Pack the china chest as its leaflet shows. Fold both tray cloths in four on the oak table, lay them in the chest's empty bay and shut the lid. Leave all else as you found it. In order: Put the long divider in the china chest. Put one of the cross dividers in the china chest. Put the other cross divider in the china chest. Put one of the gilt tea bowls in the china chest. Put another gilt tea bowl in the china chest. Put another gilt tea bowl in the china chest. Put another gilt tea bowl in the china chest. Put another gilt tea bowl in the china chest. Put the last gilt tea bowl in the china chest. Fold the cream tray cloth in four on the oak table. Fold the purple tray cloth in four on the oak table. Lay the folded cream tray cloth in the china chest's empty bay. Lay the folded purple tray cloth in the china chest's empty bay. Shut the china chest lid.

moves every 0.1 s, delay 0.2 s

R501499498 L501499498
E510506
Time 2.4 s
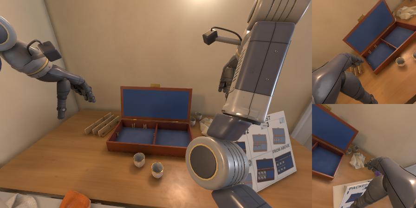C527 R560540345500600500529500596096t515488623i521606624m504606625r487607622l472604602e533555291 L439547336500600500471500404096t515512623i521394624m504394625r487393622l472396602e392558288 E517526

E535522
E568543
E596562
E611571
R500500499 E606568
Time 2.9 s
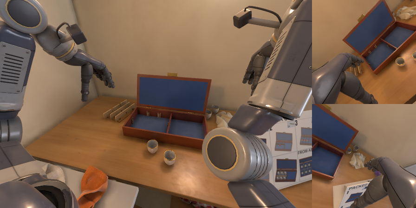C533 R581537332500600500546500589096t515488623i521606624m504606625r487607622l472604602e544553284 L460545346500600500454500411096t515512623i521394624m504394625r487393622l472396602e405555307 E528532

E583553
hold
hold
hold
hold
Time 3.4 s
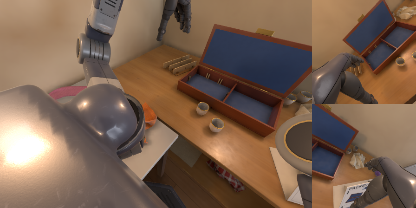C550 R620531289500600500581500559096t515488623i521606624m504606625r487607622l472604602e566546262 L518538354500600499419500441096t515512623i521394624m504394625r487393622l472396602e452549345 E554549

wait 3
E497500
E483497
E458493
E428488
E398483
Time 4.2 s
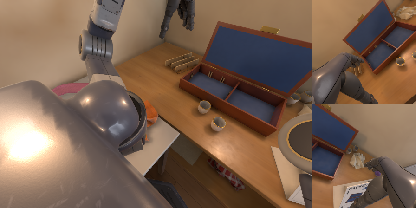C551 R620530289500600500580500559096t515488623i521606624m504606625r487607622l472604602e566546263 L517538355500600499420500441096t515512623i521394624m504394625r487393622l472396602e451548345 E554550

E373479
E355476
E345474
E342474
E348475
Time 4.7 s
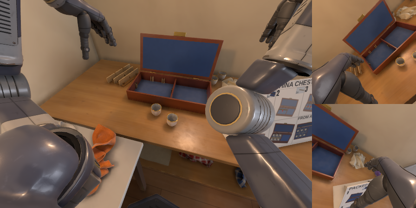C545 R570533341500600500537500593096t515488623i521606624m504606625r487607622l472604602e538548290 L448540342500600500463500407096t515512623i521394624m504394625r487393622l472396602e397550299 E522544

E363477
E385481
E413485
E445491
hold
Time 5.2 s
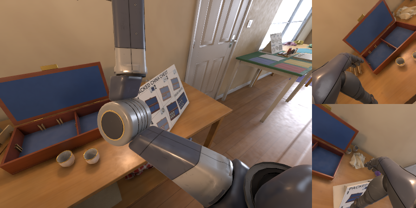C538 R467536354500600500459500591096t515488623i521606624m504606625r487607622l472604602e482551295 L382543267501600500541500409096t515512623i521394624m504394625r487393622l472396602e378554200 E476537

hold
hold
hold
hold
hold
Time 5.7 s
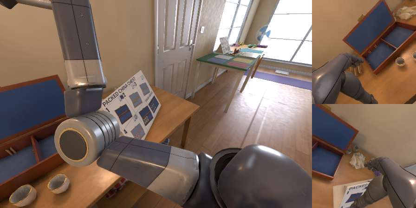C536 R443536345500600500442500581096t515488623i521606624m504606625r487607622l472604602e469552290 L376544243501600500558500419096t515512623i521394624m504394625r487393622l472396602e385554176 E465535

hold
R502497500 L501497500
R502491500e500492500 L501491500e500492501
R502484500e500485500 L502484500e500485500
R502478499e500479500 L502478499e500480501
R502475499e501476501 L502475499e500477502
R502476499e501477501 L502475500e500477502
R502481500e500482501 L502480500e500481501
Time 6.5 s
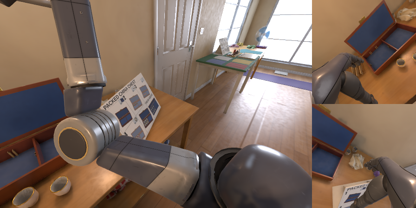C536 R443535345500600500442500581096t515488623i521606624m504606625r487607622l472604602e469551290 L376543243501600500558500419096t515512623i521394624m504394625r487393622l472396602e385554176 E465535

R502482500e500483500 L502482500e500483500
R501483500e500483500 L501483499e500484500
R501482499e500483500 L501482499e500483501
R502482499e500483500 L502481500e499483501
R502481500e500482500 L502481500e499482501
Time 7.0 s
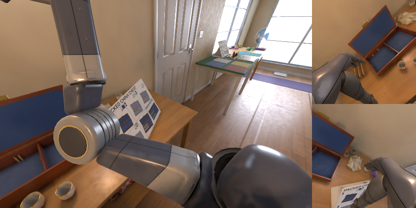C536 R443534345500600500442500582096t515488623i521606624m504606625r487607622l472604602e470550290 L376542243501600500558500418096t515512623i521394624m504394625r487393622l472396602e385553177 E465535

R502481500e500481500 L502480500e500481500
R502482500e500483500 L502482499e500482500
R502486499e499486500 L502486499e499486499
R502492499e498493500 L502492500e499492499
Re499498500
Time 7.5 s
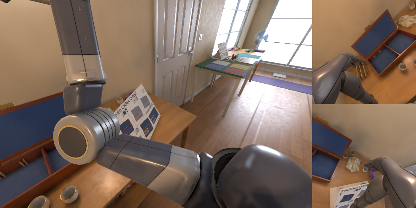C536 R443535344500600500442500581096t515488623i521606624m504606625r487607622l472604602e470550290 L376542243501600500558500418096t515512623i521394624m504394625r487393622l472396602e385553177 E465535

L501499500
hold
hold
hold
B502496504
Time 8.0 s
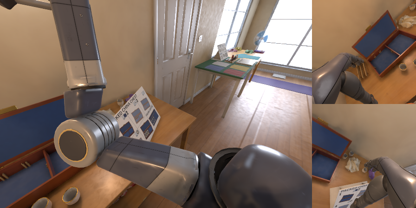C536 R443537344500600500442500581096t515488623i521606624m504606625r487607622l472604602e469552289 L376544243501600500558500419096t515512623i521394624m504394625r487393622l472396602e385554176 E465535

R502499500 B508486513
B516472526
B523461536
B527455541
B528455541
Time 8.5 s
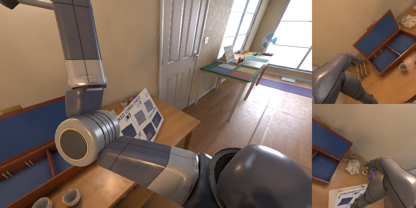C535 R444536345501600501442500581096t515488623i521606624m504606625r487607622l472604602e470552291 L377544244501600501558500419096t515512623i521394624m504394625r487393622l472396602e384554179 E465535

B525459538
B519468531
B512480520
B506493508
B506500501
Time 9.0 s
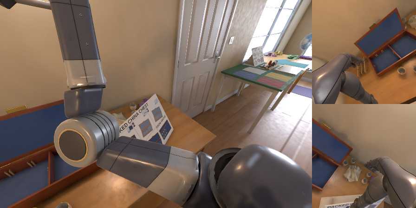C536 R443537344500600500442501581096t515488623i521606624m504606625r487607622l472604602e468551287 L376543242500600500558500419096t515512623i521394624m504394625r487393622l472396602e384554174 E465535

B515501499
B526500499
B536500500
B543499500
B548499500
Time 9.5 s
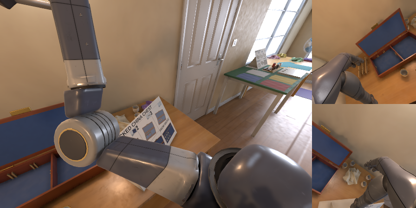C535 R443536345500600501442500581096t515488623i521606624m504606625r487607622l472604602e470552290 L376543243500600501558500419096t515512623i521394624m504394625r487393622l472396602e386555177 E465535

B550500500
B550500500
B548500500
B543500500
B536500499
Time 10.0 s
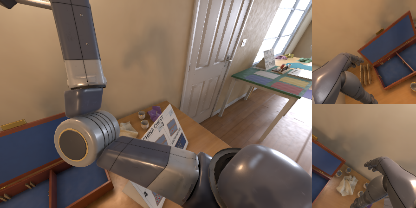C536 R443536344501600500442500581096t515488623i521606624m504606625r487607622l472604602e471552287 L376544243501600500558500419096t515512623i521394624m504394625r487393622l472396602e387554174 E465535

B527500499
B518500500
L504498496
hold
hold
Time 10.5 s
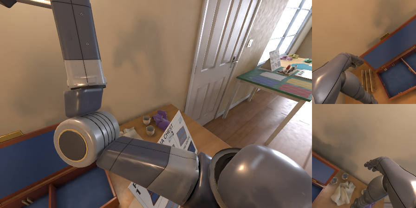C536 R444536344500600500442500581096t515488623i521606624m504606625r487607622l472604602e470551288 L377544242501600500558499419096t515512623i521394624m504394625r487393622l472396602e386554174 E465535

hold
hold
hold
hold
hold
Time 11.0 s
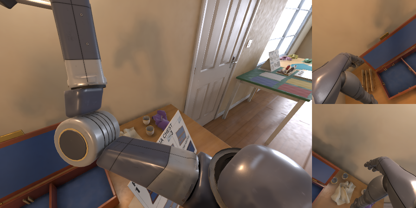C536 R443536345500600500442500581096t515488623i521606624m504606625r487607622l472604602e469552290 L376544243501600500558500419096t515512623i521394624m504394625r487393622l472396602e385554176 E465535

hold
R502499499 L502499499 E506501
E524503
E551508
E583513
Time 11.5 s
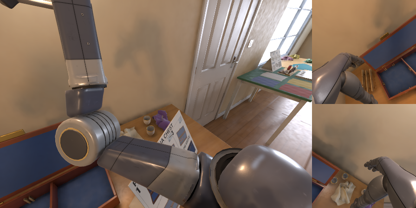C536 R445536345500600500443500582096t515488623i521606624m504606625r487607622l472604602e470552290 L376543245500600500557500418096t515512623i521394624m504394625r487393622l472396602e384554178 E466535

E612517
E635520
E649522
E654523
E648523
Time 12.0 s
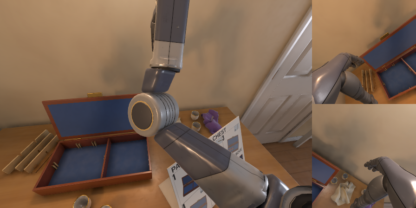C541 R514534359500600500493500600096t515488623i521606624m504606625r487607622l472604602e508550298 L404542307501600500507500400096t515512623i521394624m504394625r487393622l472396602e377552246 E496540

E633521
E609517
E578512
E545507
hold
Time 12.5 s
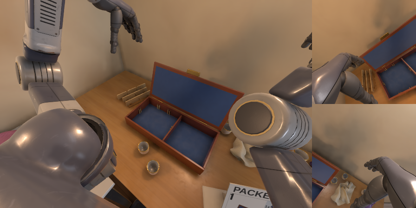C547 R600532317500600500563500578096t515488623i521606624m504606625r487607622l472604602e555547277 L484539354500600499438500422096t515512623i521394624m504394625r487393622l472396602e423550327 E539546

hold
hold
hold
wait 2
L500503501500499500500m500501500r500501500e497500498
L499508505500497500500m500501500r500503500l500502501e493503496
